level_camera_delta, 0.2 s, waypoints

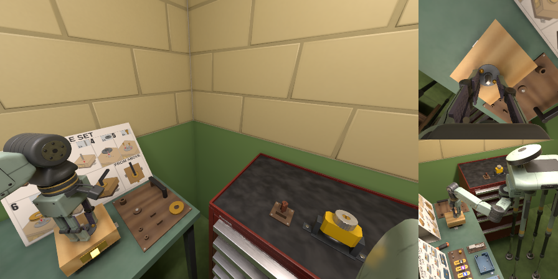R -346 386 250, 0 100 0, -3 0 100, 35. Base. Camera 475, 0 42 91, 100 0 0

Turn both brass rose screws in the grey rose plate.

R499500498500529500495 B500500500
